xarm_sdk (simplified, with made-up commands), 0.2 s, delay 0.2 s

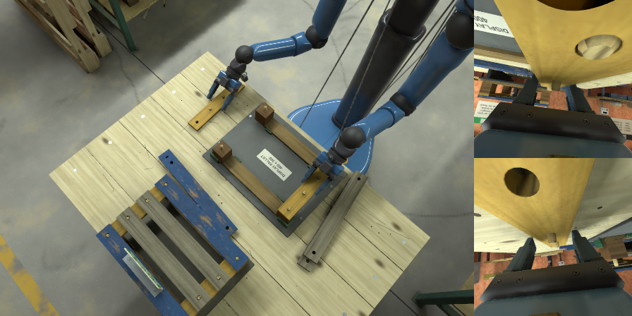R 572 -358 22, 76 4 -65, -5 100 0, 72. L 605 173 104, 77 0 -64, -1 100 0, 53. Base. Camera 1083 278 1328, -27 -28 -92, -71 70 0
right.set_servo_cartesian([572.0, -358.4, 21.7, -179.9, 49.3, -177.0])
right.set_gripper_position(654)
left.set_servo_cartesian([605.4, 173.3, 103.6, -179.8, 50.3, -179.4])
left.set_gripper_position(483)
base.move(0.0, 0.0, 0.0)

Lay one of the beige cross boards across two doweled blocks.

right.set_servo_cartesian([574.2, -357.6, 21.3, -179.9, 49.2, -177.0])
left.set_servo_cartesian([605.6, 173.2, 96.2, -179.6, 49.7, -179.2])
left.set_gripper_position(393)
